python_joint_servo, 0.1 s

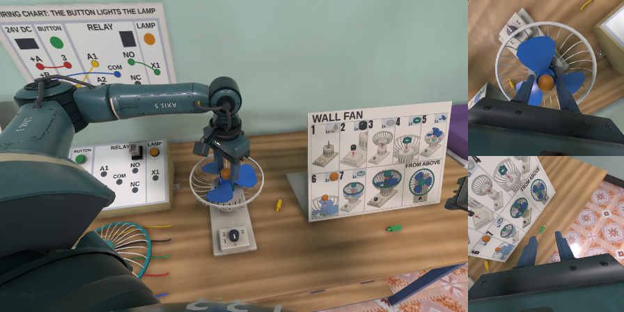R joints 79 47 -77 118 -130 85 70, 519 -170 218, 61 -1 -79, -1 -100 0, 36. L joints 79 64 -82 114 -95 90 -142, 411 285 144, 0 0 -100, 20 98 0, 46. Torso joints 406. Base. Head 34 41. Camera 99 48 542, 62 43 -66, 57 -82 0
right.servo_j([1.383, 0.818, -1.347, 2.066, -2.266, 1.484, 1.226])
right.gripper.move(0.036)
left.servo_j([1.374, 1.118, -1.431, 1.986, -1.666, 1.573, -2.480])
left.gripper.move(0.046)
torso.move(0.406)
base.move(0.000, 0.000, 0.000)
head.move(0.601, 0.720)

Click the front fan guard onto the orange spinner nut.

left.servo_j([1.407, 1.119, -1.405, 1.991, -1.630, 1.617, -2.478])
